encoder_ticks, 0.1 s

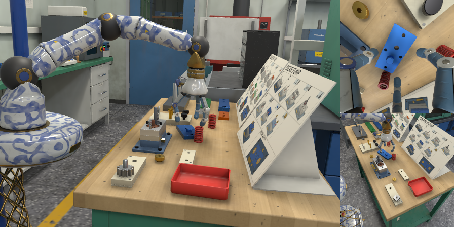R joints 125 -59 122 70 48 78 -26, 570 249 906, -3 -1 -100, 90 44 -3, 86, tips 0 -52 146, 45 26 146, -44 25 146. Torso joints 496. Base. Camera 811 -840 1210, -28 93 -25, 96 29 4
3470,1374,3431,2840,2596,2930,1750,86,0,-52,146,45,26,146,-44,25,146,496,0,0,2048

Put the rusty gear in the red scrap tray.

3458,1413,3404,2864,2581,2956,1764,72,0,-46,146,38,22,146,-37,22,146,496,0,0,2048
